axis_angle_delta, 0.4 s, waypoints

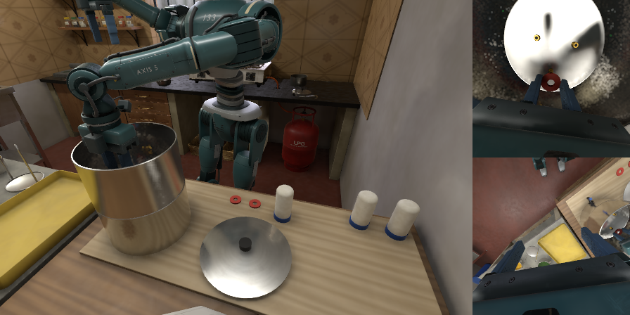R 405 -99 475, 0 0 -100, 0 100 0, 110. L 581 220 224, 0 0 -100, -36 93 0, 35. Base. Camera 730 724 542, -62 -57 -53, -67 74 -2

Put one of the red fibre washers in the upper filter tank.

right position: 0.0 0.0 0.0
left position: 0.1 0.0 -3.7; rotation: 0.01 0.39 -0.92 0.1; gripper: 3.1
base: 0.0 0.0 0.0
